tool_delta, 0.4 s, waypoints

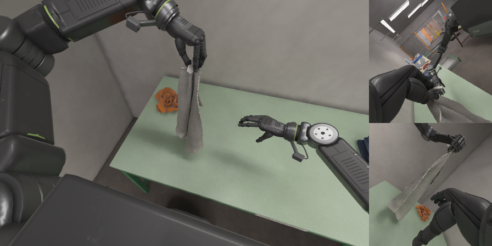R 252 482 300, -43 87 26, -74 -50 46, 81, tips 13 -11 103, 18 89 104, 3 90 105, -10 90 102, -23 85 87. L 26 233 353, 23 97 -12, -86 26 43, 2, tips 15 -29 106, 18 -44 106, 4 -43 106, -11 -39 103, -23 -40 92. Base. Head 17 54. Camera 1585, 0 81 58, 100 0 0

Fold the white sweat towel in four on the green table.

R500500500500500500500t499500500i500499500m500500500r500500500l500502499 L500500500500500500498t504458475i497525487m500514492r500501499l500500500 B500500500
